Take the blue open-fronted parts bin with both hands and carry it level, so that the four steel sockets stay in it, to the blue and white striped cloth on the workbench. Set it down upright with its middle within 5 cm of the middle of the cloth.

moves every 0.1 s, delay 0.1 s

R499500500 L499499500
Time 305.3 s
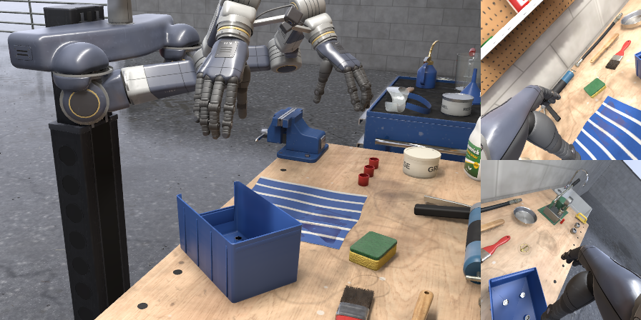C521 R495564469502600499472500404096t515488623i521606624m504606625r487607622l472604602e483558556 L554574543499600494431504572096t515512623i521394624m504394625r487393622l472396602e530562634

R499498500 L499497500
R499493500e500494499 L498493500e500494499
R498486500e500487499 L498487500e500487500
R498480501e500482499 L498480500e500482499
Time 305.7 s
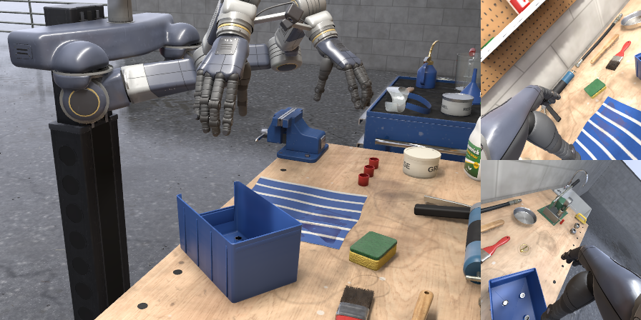C521 R496561469502600499472500404096t515488623i521606624m504606625r487607622l472604602e483555556 L554571543499600494431504572096t515512623i521394624m504394625r487393622l472396602e530559634

R498476501e500479498 L498475501e500480497
R498477500e500479498 L498477500e500481498
R499480500e501481498 L499480500e500482499
R499481500e501481499 L499481500e500481499
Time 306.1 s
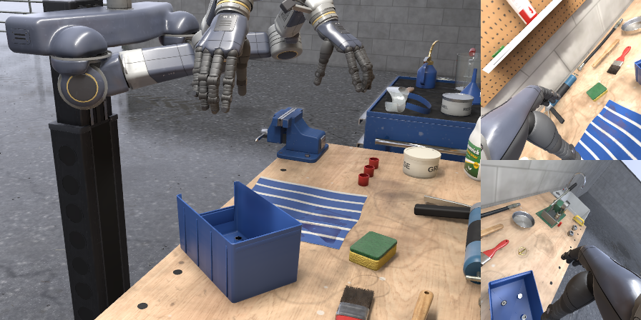C521 R495551469502600499472500404096t515488623i521606624m504606625r487607622l472604602e483546556 L554562543499600493431504572096t515512623i521394624m504394625r487393622l472396602e530550634

R499479500e500479499 L499478500e500479499
R498479500e500480499 L499480500e500481499
R498481500e501482499 L498481500e500482499
R498480500e501481499 L498479500e500480499
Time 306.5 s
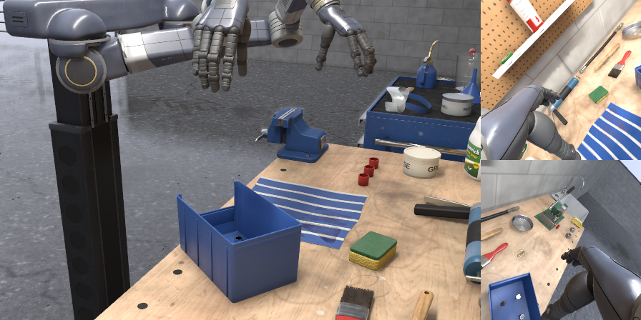C521 R495543469502600499472500404096t515488623i521606624m504606625r487607622l472604602e483537556 L554553543499600494431504572096t515512623i521394624m504394625r487393622l472396602e530541634

R499478500e500479499 L499477501e500479499
R499480500e500481499 L499480501e500481499
R499482500e501483499 L499482500e500483499
R499480500e501481499 L499480500e500480499
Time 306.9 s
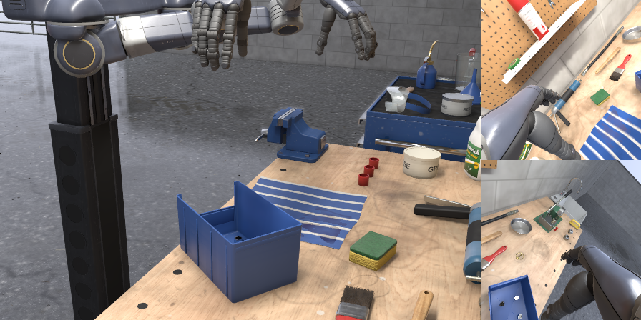C521 R495535469502600499472500404096t515488623i521606624m504606625r487607622l472604602e483530556 L554545543499600494431504572096t515512623i521394624m504394625r487393622l472396602e530535634

R498478500e500478499 L498478500e500479499
R498480501e500481499 L498480500e500481499
R498485501e501486500 L498485500e500485500
R499492500e501491500 L499492500e501491501
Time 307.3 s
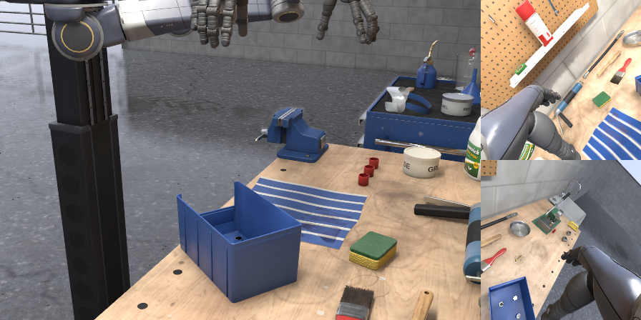C521 R495526469502600499472500404096t515488623i521606624m504606625r487607622l472604602e483520556 L554536543499600494431504572096t515512623i521394624m504394625r487393622l472396602e530524634

R499498500
hold
hold
hold
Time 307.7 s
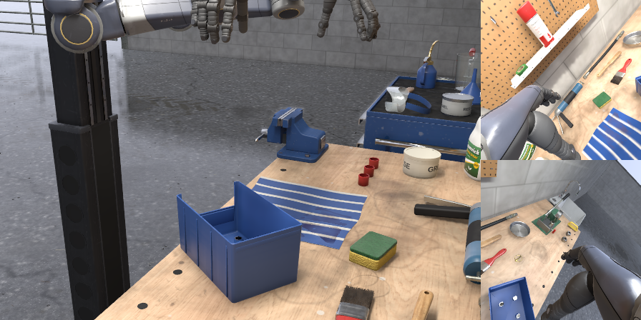C521 R496526469502600499472500404096t515488623i521606624m504606625r487607622l472604602e483519556 L554536543499600494431504572096t515512623i521394624m504394625r487393622l472396602e530523634

R498499500t500501500i500499500m500499500r500499500 L497499500t500499500i500501500m500501500r500501500l500501500
R497503500500501499500t500509501i500491501m500491500r500491500l500493504 L495502497500503499500t500491501i500509501m500509500r500509500l500507504
R496509499501503499500t500511501i500487501m500488500r500488500l500491505 L492507493500507498500t500489501i500513501m500512500r500512500l500508504
R495517499501505498500t500515501i500486501m500488500r500488500l501491504 L488514488500512497500t500485501i500514501m500512500r500512500
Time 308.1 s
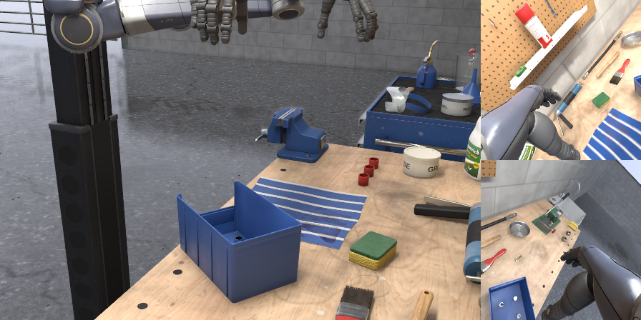C521 R495527469503600500471500404092t515493624i521600625m504601625r488601622l472601604e483519556 L553537542500600494434505575092t515507624i521400625m504399625r487399622l472399604e530524634

R494523498502507498500t500513500i500488500m500488500r500488500l501490504 L485519484501516496500t500487500i500512500m500512500r500512500l501507503
R494525498502507498500t500513500i500489500m500488500r500488500l500492503 L483521482501517495500t500488500i500511500m500512500r500512500l501508503
R493524498502508497500t500513500i500490500m500488500r500488500l500487502 L482521482500517495500t500487500i500511500m500512500r500512500l500515502
R493525499502508497500t500511500i500490500m500488500r500488500l500488500 L482521482500518495500t500489500i500510500m500512500r500512500l500515501
